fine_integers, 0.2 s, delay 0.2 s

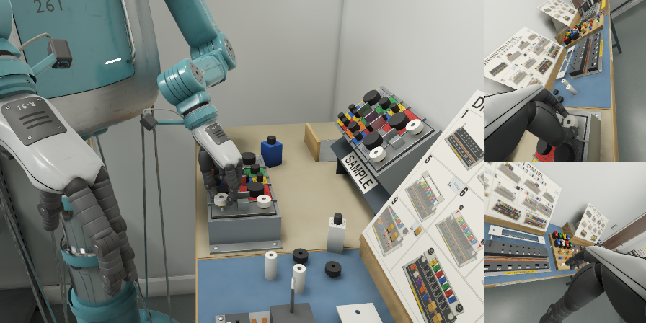R 508 -253 272, 0 0 -100, 100 0 0, 96, tips 15 -12 123, 21 106 124, 4 106 125. L 355 92 94, -1 0 -100, -100 -1 1, 11, tips 16 -29 124, 15 -64 125, 6 -45 63. Base. Camera 814 -390 512, -57 68 -46, 77 64 -1
50751,-25341,27231,22209,22216,1,9600,1501,-1199,12308,2122,10561,12426,404,10631,12533,35542,9245,9367,22256,-22103,-49,1109,1624,-2854,12390,1502,-6443,12508,640,-4483,6284,0,0,0

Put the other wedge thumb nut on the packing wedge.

50748,-25341,27230,22210,22215,0,9600,1500,-1198,12309,2123,10560,12426,403,10630,12534,35581,9180,8802,21966,-22397,-35,0,1759,-4413,11977,1777,-4849,12016,638,-4490,6332,-4,-6,2
